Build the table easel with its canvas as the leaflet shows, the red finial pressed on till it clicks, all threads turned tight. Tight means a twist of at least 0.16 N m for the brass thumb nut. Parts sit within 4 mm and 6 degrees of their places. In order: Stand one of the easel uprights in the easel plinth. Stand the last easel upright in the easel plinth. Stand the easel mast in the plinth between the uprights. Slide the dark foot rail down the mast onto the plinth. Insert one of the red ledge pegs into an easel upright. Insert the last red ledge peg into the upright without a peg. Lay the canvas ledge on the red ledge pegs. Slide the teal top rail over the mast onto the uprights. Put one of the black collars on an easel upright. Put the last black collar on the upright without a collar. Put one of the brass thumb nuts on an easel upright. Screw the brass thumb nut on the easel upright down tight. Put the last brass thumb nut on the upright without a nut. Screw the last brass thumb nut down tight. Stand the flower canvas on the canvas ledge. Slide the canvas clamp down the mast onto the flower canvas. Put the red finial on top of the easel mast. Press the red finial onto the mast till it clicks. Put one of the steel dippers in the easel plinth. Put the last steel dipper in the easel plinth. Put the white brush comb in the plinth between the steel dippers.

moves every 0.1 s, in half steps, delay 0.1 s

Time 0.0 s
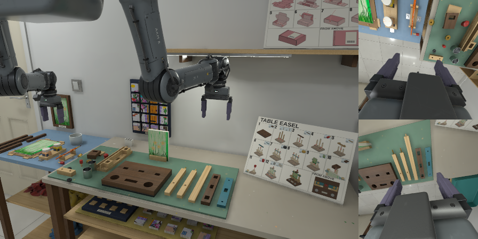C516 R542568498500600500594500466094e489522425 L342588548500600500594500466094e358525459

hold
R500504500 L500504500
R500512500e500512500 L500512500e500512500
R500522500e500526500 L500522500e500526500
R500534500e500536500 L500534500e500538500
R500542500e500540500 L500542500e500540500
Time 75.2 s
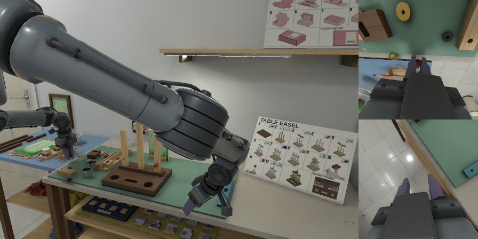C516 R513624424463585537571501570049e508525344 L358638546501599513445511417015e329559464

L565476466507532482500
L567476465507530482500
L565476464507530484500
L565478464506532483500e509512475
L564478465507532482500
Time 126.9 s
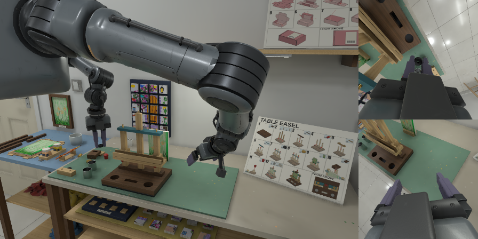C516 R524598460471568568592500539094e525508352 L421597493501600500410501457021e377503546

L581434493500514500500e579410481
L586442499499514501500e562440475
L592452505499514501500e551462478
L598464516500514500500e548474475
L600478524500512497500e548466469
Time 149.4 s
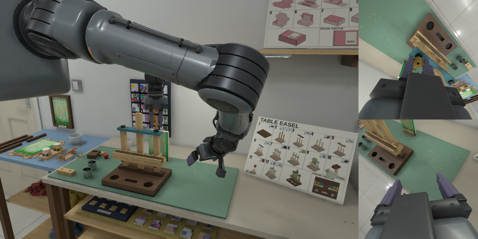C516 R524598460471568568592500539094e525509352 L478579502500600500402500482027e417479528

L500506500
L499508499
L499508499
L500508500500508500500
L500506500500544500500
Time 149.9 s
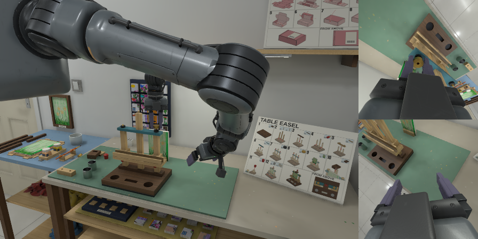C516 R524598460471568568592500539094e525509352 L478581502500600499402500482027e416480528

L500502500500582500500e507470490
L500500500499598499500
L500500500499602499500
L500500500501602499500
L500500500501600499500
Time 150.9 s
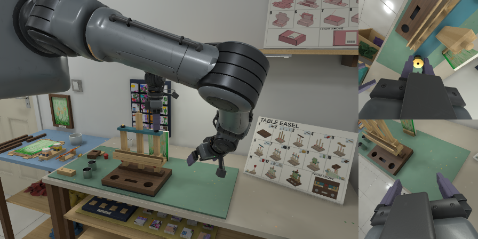C516 R524598460471568568592500539094e525508352 L478581502500600500495500600027e420468522

L500500500500602500500e501498499
L500500500500602500500e500500500
L500500500500600500500e500494497
L500500500500600500500e500500500
L500500500500602500500e499506504
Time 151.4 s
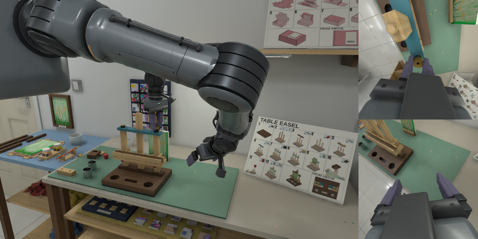C516 R524598460471568568592500539094e525509352 L478582502500600500580500560027e421468522

L501500501500602500500e501498499
L501500501500602500500
L500500500500602500500
L500500500500594500500
L500500500500558500500
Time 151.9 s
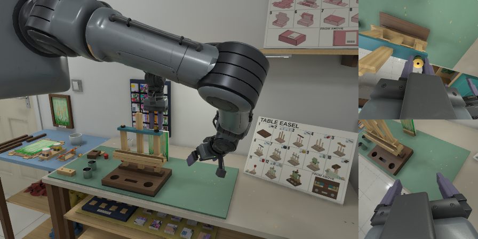C516 R524598460471568568592500539094e525508352 L478582502500600500594500467027e422465520

hold
hold
L500500500500500500500
L500500500500500500511
hold
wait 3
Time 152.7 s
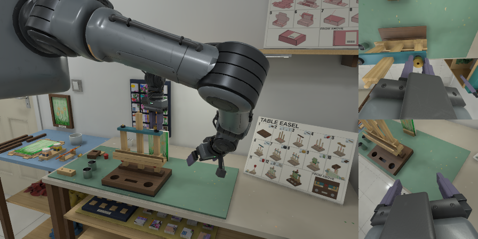C516 R524598460471568568592500539094e525508352 L478582502500600500583500444027e422463518

hold
L500500500500494500500
L500500500500456500500
L500500500500416500500
L500500500500398500500
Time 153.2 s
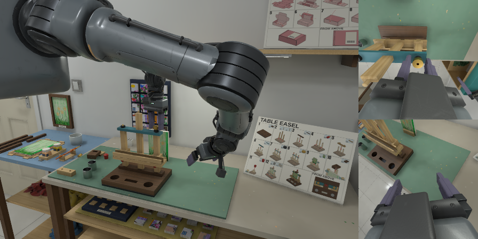C516 R524598460471568568592500539094e525508352 L478582502500600500590500457038e422464519

L500500500500396500500
L500500500500396500500
L499500501500394500500
L500500500500396500500
L500500500501396501500
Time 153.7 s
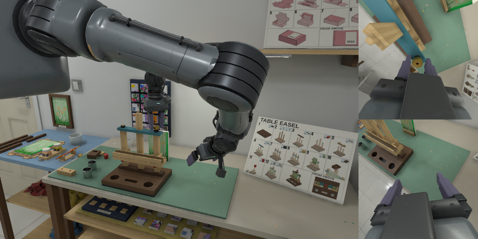C516 R524598460471568568592500539094e525508352 L478581502500600500585500552038e419473525

L500500500501396501500
L500502500500396500500
L499502499500396500500
L500500500500396500500e494520506
L500500500501396499500
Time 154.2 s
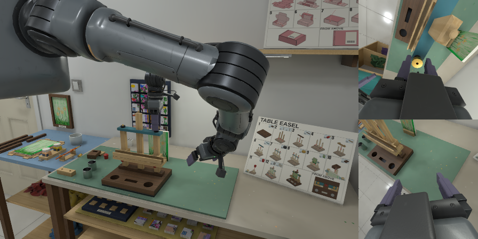C516 R524598460471568568592500539094e525508352 L478582502500600500502500600038e417482528

L500500500500394500500e497508503
L500500500500394500500e500500500
L503500500501396501500e504498499
Re500500500 L499500499500396500500e501502499
Re499498499 L500498500500396500500e500496500
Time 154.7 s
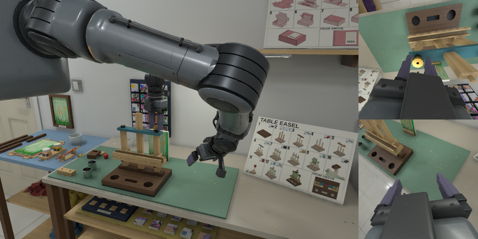C516 R524599460471568568592500539094e525509352 L478582502500600500416500555038e416484529

Re499502499 L500500500500396500500e500502500
Re500502500 L500500500500396500500e501500499
L500500500500396500500e499504501
Re500500500 L500500500500394500500e501500499
L500502500500394500500e501492499
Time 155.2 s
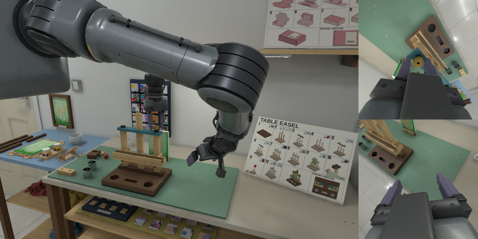C516 R524598460471568568592500539094e525509352 L478581502500600500409500459038e416484529

L500500500500396500500e500498500
Re500498500 L500498500500396500500e501500499
L500500500500402500500e500500500
L500500500500440500500
L500500500500480500500
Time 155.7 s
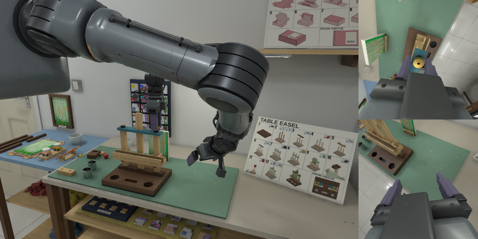C516 R524598460471568568592500539094e525509352 L478581502500600500484500401038e416483529

hold
L500500500500500500483
hold
hold
hold
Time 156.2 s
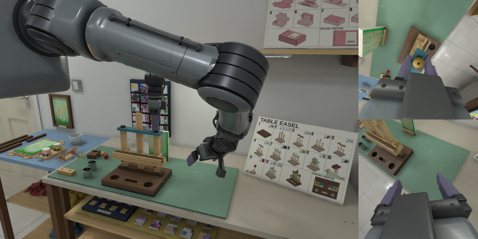C516 R524598460471568568592500539094e525508352 L478581502500600500493500400035e416484529

hold
hold
L500500500500508500493
L500500500500546500504
L500500500500584500500
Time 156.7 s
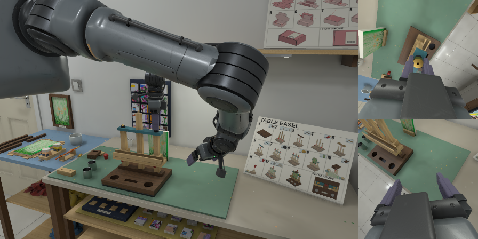C516 R524598460471568568592500539094e525508352 L478581502500600500486500401025e416484529

L500500500500600500500e510468487
Re501498499 L500500500500604500500
L499500499500606500500
L500500500500604500500
L500500500501604501500
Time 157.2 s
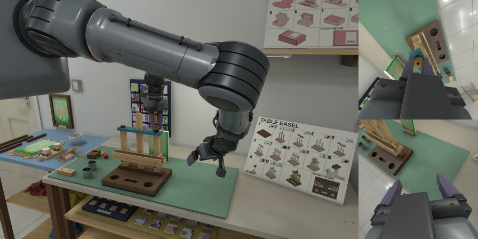C516 R524598460472568568592500539094e525508352 L478582502500600500410500456025e418476527

L499500501500604500500
L499500501500606500500e510466482
L500500500500606500500
L500500500501604501500e506490492
L500500500500604500500e499506504
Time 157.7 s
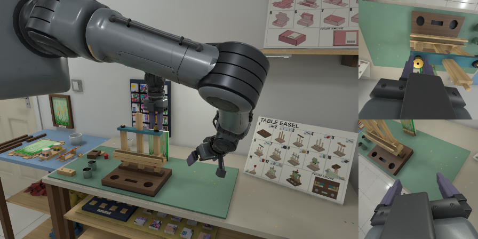C516 R524598460471568568592500539094e525508352 L478582502500600500415500552025e420468522

L499500501500604500500e500498500
L499500501500604500500e501494496
L500500500501604501500e500502500
L500500500501606501500e501500499
L501498501500606500500e501498499
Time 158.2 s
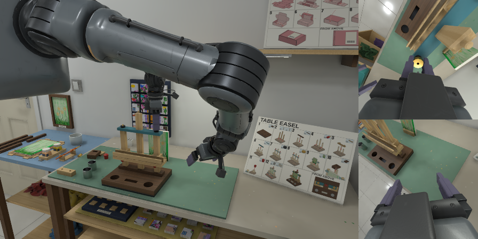C516 R524598460471568568592500539094e525508352 L478582502500600500498500600025e420468522

L501498501500604500500e500500500
L500498500500604500500e500500500
L500498500500604500500e500498500
L501498501500606500500e500498500
L501500501500606500500e501500499
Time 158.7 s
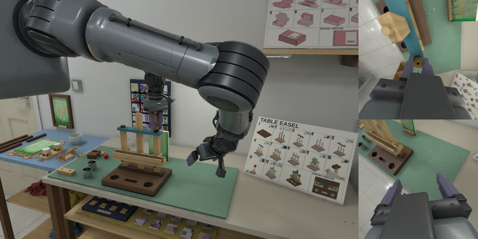C516 R524598460471568568592500539094e525508352 L478582502500600500583500555025e420468522

L500500500500604500500e500500500
L500498500500604500500
L500498500500606500500
L500498500500598500500
L500498500500560500500
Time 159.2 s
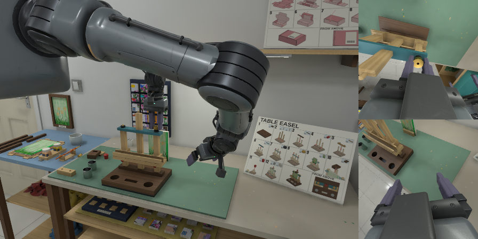C516 R524598460471568568592500539094e525508352 L478582502500600500591500459025e422465520

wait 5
L500498500
hold
hold
L500498500500500500513
hold
hold
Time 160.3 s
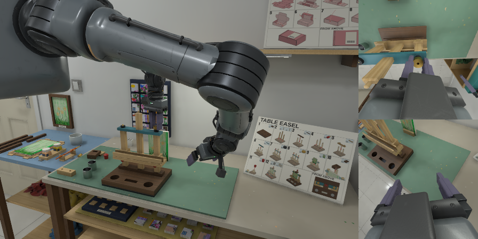C516 R524598460471568568592500539094e525508352 L478582502500600500583500444025e422463519

hold
hold
hold
L500500500500476500500
L500500500500434500500
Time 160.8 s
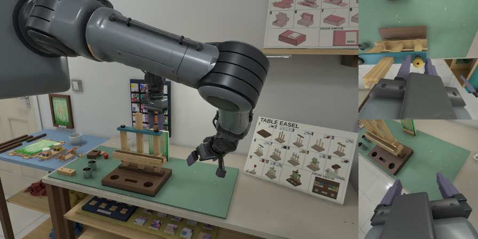C516 R524598460471568568592500539094e525508352 L478581502500600500584500446038e422463519

L500500500500406500500
L500500500500396500500
L500502500500396500500
L500502500500396500500
L500500500500396500500
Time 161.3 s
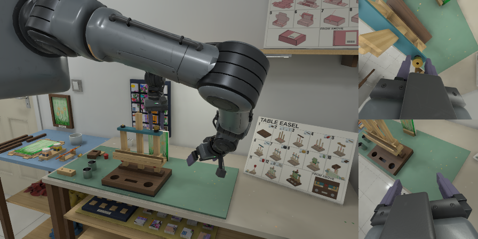C516 R524598460471568568592500539094e525508352 L478581502500600500594500534038e420470524

L499500501501394501500
L500500500501396501500
L500500500500396500500
L500500500500396500500
L499500499500396500500
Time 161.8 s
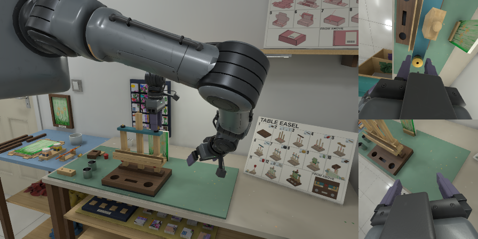C516 R524598460471568568592500539094e525508352 L478581502500600500521500598038e417479528

L499500499500396500500
L500500500500394500500e497506503
Re500502500 L501500501501396499500e503496497
L500500500501396501500e503492500
L500500500500394500500e500500500
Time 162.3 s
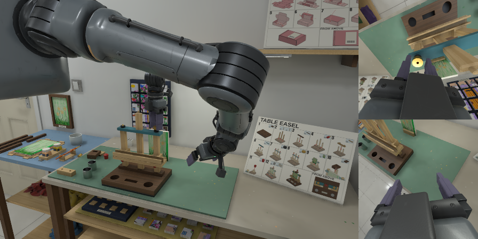C516 R524598460471568568592500539094e525508352 L478581502500600500429500571038e416484529

Re501498501 L500500500500396500500e501498499
L500500500500396500500
L501500499500396500500e500502500
L500500500500396500500e500498500
Re500500500 L500500500500396500500e503496497
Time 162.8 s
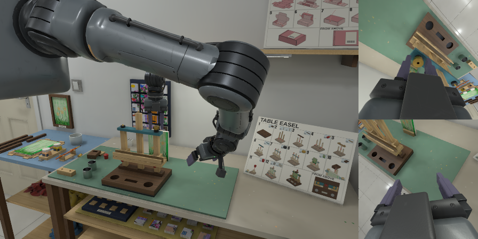C516 R524598460471568568592500539094e525508352 L478581502500600500403500478038e416484529

Re500500500 L500500500500396500500e500502500
L500500500500394500500e500498500
Re501498501 L500500500500394500500e501496499
Re501500501 L500500500500396500500e501498499
L500500500500420500500
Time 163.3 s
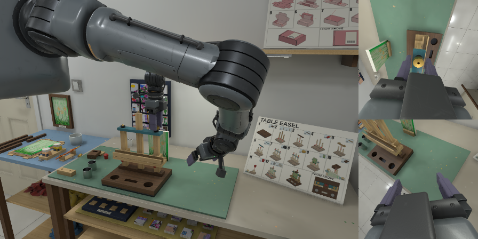C516 R524599460471568568592500539094e525508353 L478581502500600500467500406038e416483529

L500498500500462500500
L500500500
hold
L500502500500500500482
L500500500
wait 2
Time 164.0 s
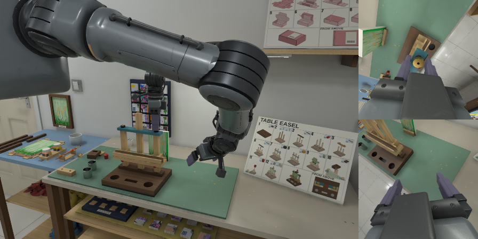C516 R524598460471568568592500539094e525508352 L478581502500600500493500400038e416484529

hold
hold
L500500500500524500500
L500500500500568500500e504480496
L500500500500596500490
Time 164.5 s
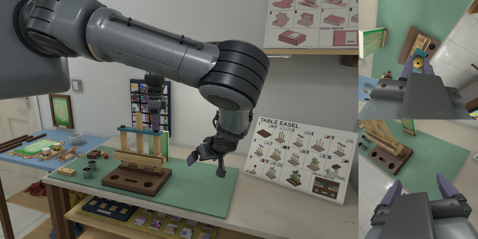C516 R524598460471568568592500539094e525508352 L478581502500600500486500401027e416484529

L500500500500604500500
L500500500500604500500e510468487
L500500500500604500500
L500500500500604500500
L499500501500604500500e510468484
